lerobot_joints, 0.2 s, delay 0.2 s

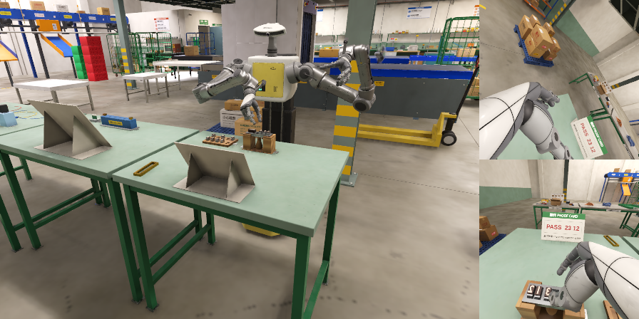R joints 69 23 -50 101 -144 84 -82, 607 140 156, 8 51 -85, 98 -18 -1, 22, tips 14 24 134, 17 77 135, 7 47 78, -11 44 71. L joints -2 63 56 126 -105 86 -64, 461 456 387, 78 -59 -21, -47 -77 42, 104, tips 9 10 133, 25 -112 135, 6 -113 135, -11 -113 131. Torso joints 705. Base. Camera 1902 718 540, -82 -43 -39, -46 89 -2
{"right_j1.pos": 68.6, "right_j2.pos": 22.8, "right_j3.pos": -49.7, "right_j4.pos": 101.0, "right_j5.pos": -143.7, "right_j6.pos": 84.4, "right_j7.pos": -82.2, "right_grip.pos": 21, "right_thumb_x.pos": 14.3, "right_thumb_y.pos": 24.2, "right_thumb_z.pos": 133.9, "right_index_x.pos": 16.6, "right_index_y.pos": 77.4, "right_index_z.pos": 135.3, "right_middle_x.pos": 7.0, "right_middle_y.pos": 47.0, "right_middle_z.pos": 78.3, "right_ring_x.pos": -10.8, "right_ring_y.pos": 43.7, "right_ring_z.pos": 70.6, "left_j1.pos": -1.8, "left_j2.pos": 63.0, "left_j3.pos": 56.2, "left_j4.pos": 126.1, "left_j5.pos": -105.2, "left_j6.pos": 85.7, "left_j7.pos": -64.5, "left_grip.pos": 100, "left_thumb_x.pos": 8.8, "left_thumb_y.pos": 9.9, "left_thumb_z.pos": 133.1, "left_index_x.pos": 24.9, "left_index_y.pos": -112.5, "left_index_z.pos": 134.8, "left_middle_x.pos": 6.5, "left_middle_y.pos": -112.5, "left_middle_z.pos": 135.3, "left_ring_x.pos": -11.4, "left_ring_y.pos": -113.3, "left_ring_z.pos": 131.3, "t1.pos": 705.4, "forward.pos": 0.0, "left.pos": 0.0, "turn_left.pos": 0.0}

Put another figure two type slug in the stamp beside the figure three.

{"right_j1.pos": 88.0, "right_j2.pos": 17.4, "right_j3.pos": -64.6, "right_j4.pos": 84.7, "right_j5.pos": -129.5, "right_j6.pos": 111.5, "right_j7.pos": -58.0, "right_grip.pos": 22, "right_thumb_x.pos": 14.5, "right_thumb_y.pos": 23.9, "right_thumb_z.pos": 133.9, "right_index_x.pos": 16.5, "right_index_y.pos": 76.7, "right_index_z.pos": 135.1, "right_middle_x.pos": 7.0, "right_middle_y.pos": 47.0, "right_middle_z.pos": 80.3, "right_ring_x.pos": -10.7, "right_ring_y.pos": 43.9, "right_ring_z.pos": 71.1, "left_j1.pos": -1.6, "left_j2.pos": 63.1, "left_j3.pos": 56.2, "left_j4.pos": 126.2, "left_j5.pos": -105.2, "left_j6.pos": 85.8, "left_j7.pos": -64.3, "left_grip.pos": 100, "left_thumb_x.pos": 8.8, "left_thumb_y.pos": 9.9, "left_thumb_z.pos": 133.1, "left_index_x.pos": 24.9, "left_index_y.pos": -112.5, "left_index_z.pos": 134.8, "left_middle_x.pos": 6.5, "left_middle_y.pos": -112.5, "left_middle_z.pos": 135.3, "left_ring_x.pos": -11.4, "left_ring_y.pos": -113.3, "left_ring_z.pos": 131.3, "t1.pos": 705.1, "forward.pos": 0.0, "left.pos": -0.1, "turn_left.pos": 0.0}
